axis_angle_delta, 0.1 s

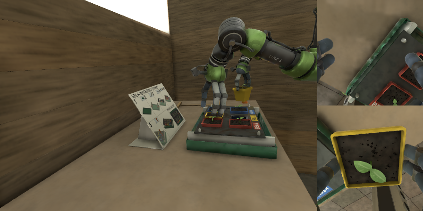R 436 -247 178, 0 -1 -100, -54 -84 1, 80, tips 0 -48 145, 12 49 146, -12 49 147. L 561 349 202, 15 9 -99, 52 -86 0, 97, tips 0 58 146, 12 -57 146, -12 -57 147. Base. Camera 484 957 356, 40 -89 -22, -92 -39 -9

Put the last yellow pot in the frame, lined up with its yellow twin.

right position: 0.4 7.9 2.7; rotation: 0.09 0.02 1.00 7.5; gripper: 6.5; thumb: 0.0 1.2 -0.1; index: 0.0 -1.1 0.0; middle: 0.0 -1.1 0.0
left position: 0.0 0.0 0.0; thumb: 0.0 0.0 0.0; index: 0.0 0.0 0.1; middle: 0.0 -0.1 0.0
base: 0.0 0.0 0.0
